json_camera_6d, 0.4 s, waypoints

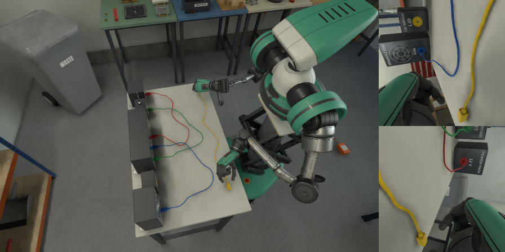R 57 -247 1296, -17 -31 94, -98 16 -12, 21, tips 16 22 124, 16 72 125, 6 44 74, -10 40 66, -21 39 59. L 178 248 962, 16 99 6, 98 -17 11, 21, tips 15 -22 124, 15 -72 125, 6 -43 74, -10 -40 66, -22 -39 60. Base. Camera 1801, 0 -56 -83
{"right": {"position": [0.057, -0.247, 1.296], "rotation": [0.116, 0.938, 0.327, -0.979, 0.163, -0.121], "gripper": 0.021, "thumb": [0.016, 0.022, 0.124], "index": [0.016, 0.072, 0.125], "middle": [0.006, 0.044, 0.074], "ring": [-0.010, 0.040, 0.066], "little": [-0.021, 0.039, 0.059]}, "left": {"position": [0.178, 0.248, 0.962], "rotation": [-0.118, -0.040, 0.992, 0.980, -0.166, 0.110], "gripper": 0.021, "thumb": [0.015, -0.022, 0.124], "index": [0.015, -0.072, 0.125], "middle": [0.006, -0.043, 0.074], "ring": [-0.010, -0.040, 0.066], "little": [-0.022, -0.039, 0.060]}, "base": [0.000, 0.000, 0.000]}

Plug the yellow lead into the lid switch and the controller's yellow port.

{"right": {"position": [0.053, -0.239, 1.327], "rotation": [0.125, 0.936, 0.328, -0.976, 0.175, -0.127], "gripper": 0.015, "thumb": [0.015, 0.027, 0.124], "index": [0.015, 0.067, 0.125], "middle": [0.006, 0.044, 0.074], "ring": [-0.010, 0.040, 0.066], "little": [-0.021, 0.039, 0.060]}, "left": {"position": [0.182, 0.277, 0.980], "rotation": [-0.111, -0.039, 0.993, 0.980, -0.171, 0.103], "gripper": 0.016, "thumb": [0.015, -0.026, 0.124], "index": [0.015, -0.068, 0.125], "middle": [0.006, -0.044, 0.074], "ring": [-0.010, -0.040, 0.065], "little": [-0.021, -0.039, 0.059]}, "base": [0.000, 0.000, 0.000]}
